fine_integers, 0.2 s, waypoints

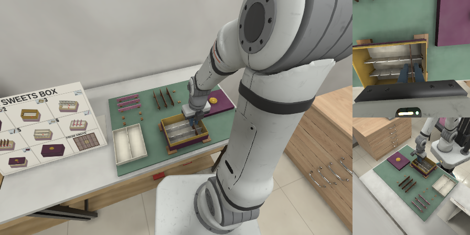R 394 52 71, 0 0 -100, 31 -95 0, 15. Camera -3 147 651, 59 -2 -80, -3 -100 0
39409,5195,7087,-30985,-4882,-8,1516

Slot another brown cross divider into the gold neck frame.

42675,6888,9873,-30982,-4898,-12,1516
